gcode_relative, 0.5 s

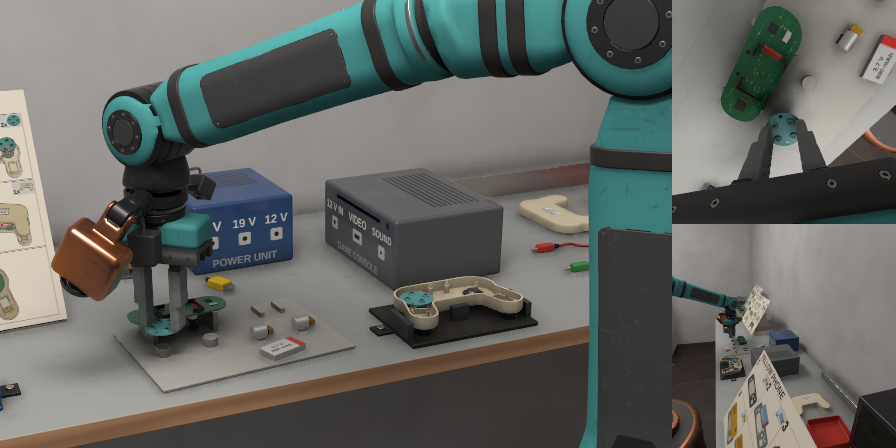R 523 318 53, 0 0 -100, -62 -78 0, 27. Camera -591 572 542, 87 -37 -32, -39 -92 1

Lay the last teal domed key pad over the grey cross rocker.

G91 G1 X0.1 Y-47.3 Z30.6 A-0.1 B0.2 C-0.5 S26.3
